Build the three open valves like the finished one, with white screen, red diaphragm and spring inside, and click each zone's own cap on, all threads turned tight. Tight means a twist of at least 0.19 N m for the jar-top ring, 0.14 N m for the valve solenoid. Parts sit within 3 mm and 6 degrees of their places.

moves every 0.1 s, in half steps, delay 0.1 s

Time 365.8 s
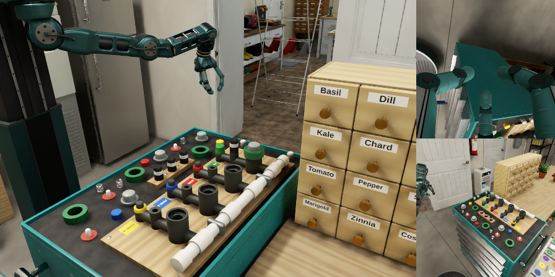C525 R503607603525595480557469424036t500473652i523513652m477513652e442552569

R507496484532588502500
R505498485533588504500
R506498482530590507500
R508500479525590510500
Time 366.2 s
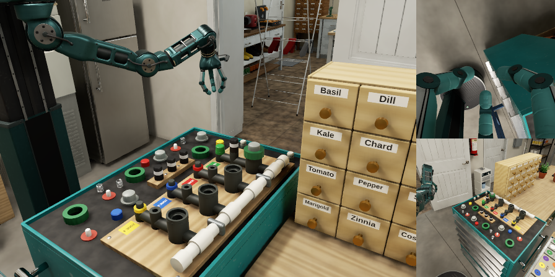C525 R504606600512599491497491400036t500473652i523513652m477513652e440566561

R509504476519584512500
R509508476513572511500
R507508481507552507500
R504504491502526503500
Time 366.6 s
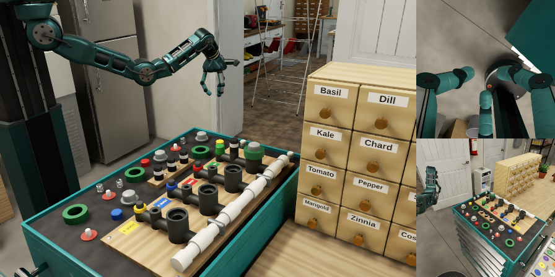C525 R506607595501600500444501417036t500473652i523513652m477513652e439573557

R501500497
hold
hold
R501500497
B500500501
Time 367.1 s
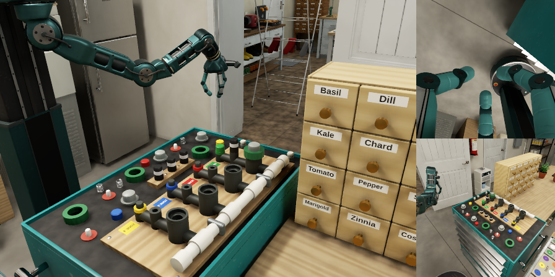C525 R506607595500600500438500421036t500473652i523513652m477513652e438573556

R501500497 B500500502
R501500497 B500500504
R501500495500502500500 B500500506
R502500492 B500500507
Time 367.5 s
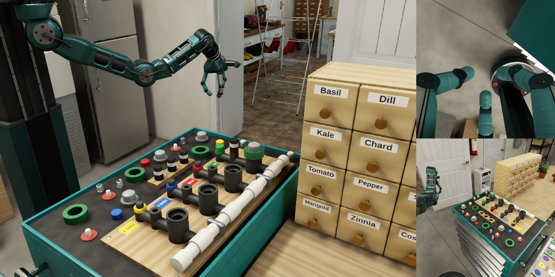C525 R506607595500600500439500421036t500473652i523513652m477513652e438574556

R504500491500502500500 B500500508
R504500488500502500500 B500500509
R507500484500504500500 B500500510
R506500480 B500500511
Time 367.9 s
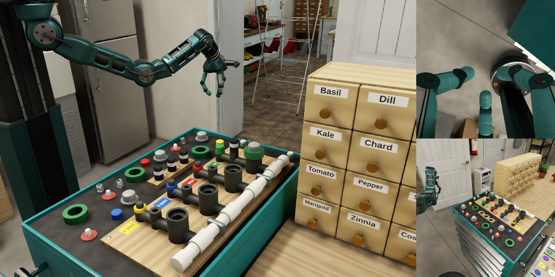C525 R505607597500600500439500421036t500473652i523513652m477513652e438574557

R508500479500504500500 B500500513
R509500476498504501500 B500500514
R509500473498504501500 B500500515
R511500472500506500500 B500500516
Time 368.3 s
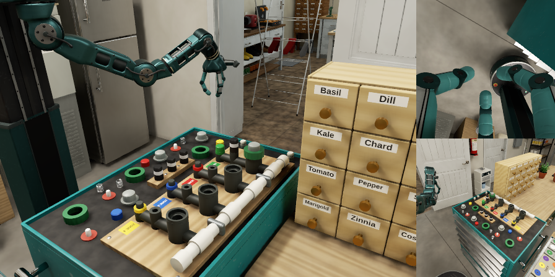C525 R505607598500600500440500420036t500473652i523513652m477513652e438574558

R512500469500506500500 B500500517
R514500466500506500500 B500500518
R513500464500506500500 B500500519
R514500461500508500500 B500500519
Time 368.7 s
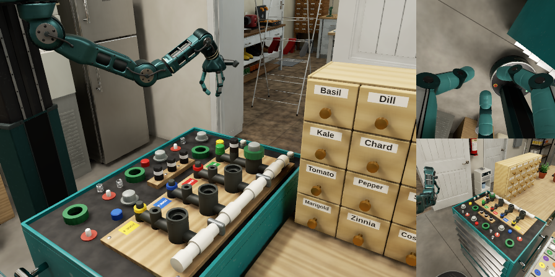C525 R504607599500600500441500420036t500473652i523513652m477513652e438574559

R515498460500508500500 B500500520
R517498459500508500500 B500500521
R517500459500508500500 B500500522
R518500456500508500500 B500500523
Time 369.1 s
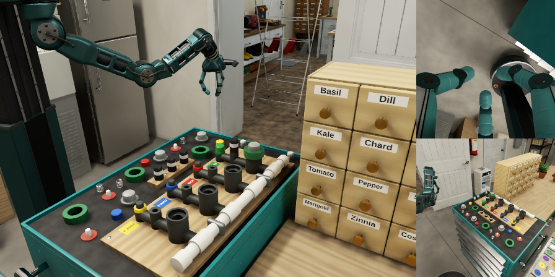C525 R504607600500600500441500419036t500473652i523513652m477513652e438575560

R519500454500508500500 B500500524
R517500452499508498500 B500500524
R519500451499510498500 B500500524
R520500448500510500500 B500500524
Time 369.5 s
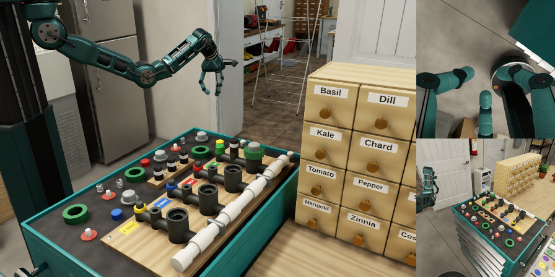C525 R503607600500600500442500419036t500473652i523513652m477513652e438576561

R520500448500510500500 B500500525
R520500448500510500500 B500500525
R522500447500510500500 B500500525
R523500449498510501500 B500500525
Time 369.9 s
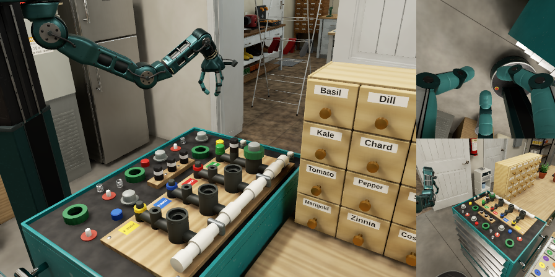C525 R503607601500600500441500419036t500473652i523513652m477513652e438577562

R522500447498510501500 B500500525
R522498447500510500500 B500500525
R522500447500510500500 B500500525
R522500447500510500500 B500500525
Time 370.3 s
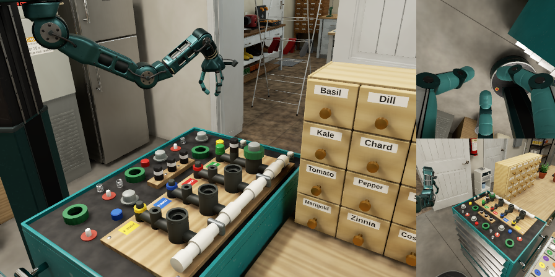C525 R503607601500600500441500419036t500473652i523513652m477513652e438577563

R520500448500510500500 B500500525
R520500448500510500500 B500500524
R520500448500510500500 B500500524
R522500447500508500500 B500500524
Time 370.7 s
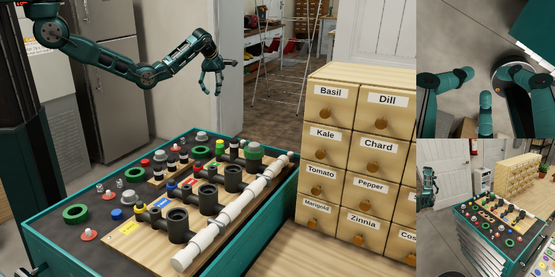C525 R503607601500600500441500419036t500473652i523513652m477513652e438578563

R521500450500508500500 B500500523
R519500451500510500500 B500500522
R519500451500510500500 B500500521
R520500453500508500500 B500500521
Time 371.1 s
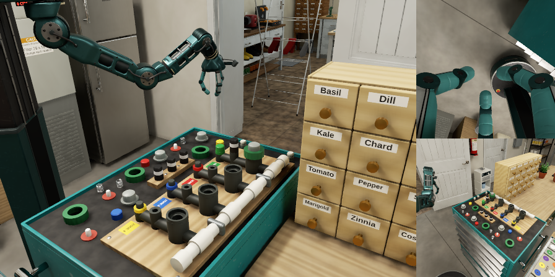C525 R503607600500600501441500419036t500473652i523513652m477513652e438578564

R519500454499508498500 B500500520
R518500456499508498500 B500500520
R516500457498508501500 B500500519
R517498459498508501500 B500500517
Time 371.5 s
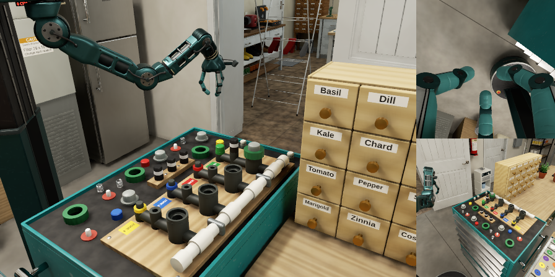C525 R504607600500600500441500419036t500473652i523513652m477513652e438579564

R515500460500508500500 B500500516
R514500461500508500500 B500500515
R513500464500506500500 B500500514
R513500468500506500500 B500500513
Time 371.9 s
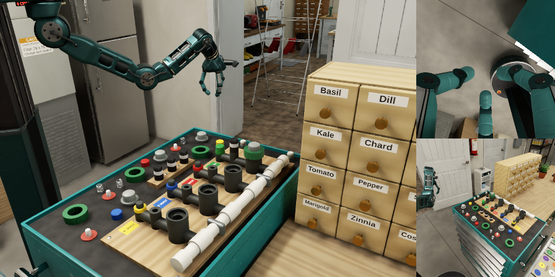C525 R504607599500600500440500420036t500473652i523513652m477513652e438579564

R513500471500506500500 B500500512
R511500472500506500500 B500500511
R509500473500504500500 B500500509
R509500476500504500500 B500500508
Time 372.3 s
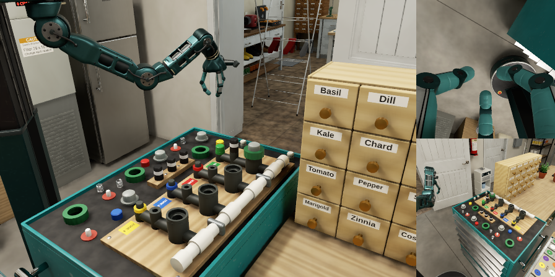C525 R505607598500600500440500420036t500473652i523513652m477513652e439579564

R508500479500504500500 B500500507
R507500484500504500500 B500500506
R505500485 B500500504
R504500488500502500500 B500500503
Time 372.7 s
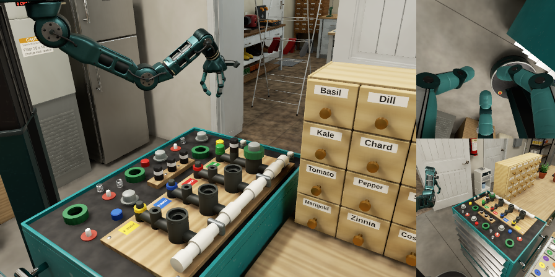C525 R505607596500600500439500421036t500473652i523513652m477513652e439579563

R505500490500502500500
R505500492
R503498493
hold
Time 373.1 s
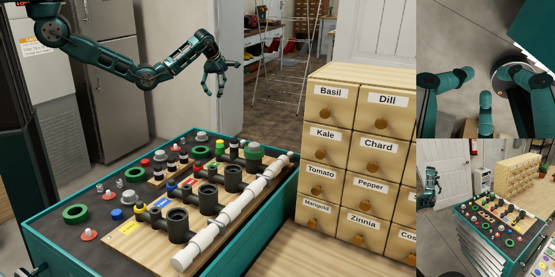C525 R506607595500600500439500421036t500473652i523513652m477513652e439579563

hold
hold
R500500500 B504500501
B517500503
B533500506
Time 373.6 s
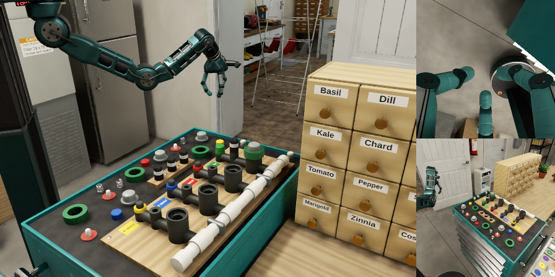C525 R506607595500600500439500421036t500473652i523513652m477513652e440579563

B545500509
B550501510
B548500509
B537500506
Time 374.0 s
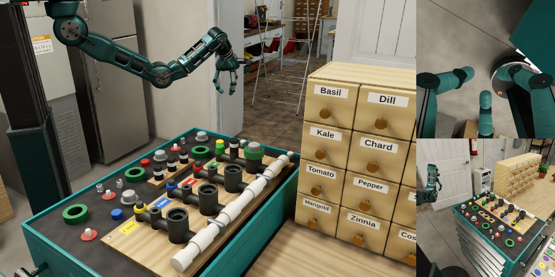C525 R522607603500600500441500420036t500473652i523513652m477513652e455579569

B520500503
B505500499
B498500487
B498500472
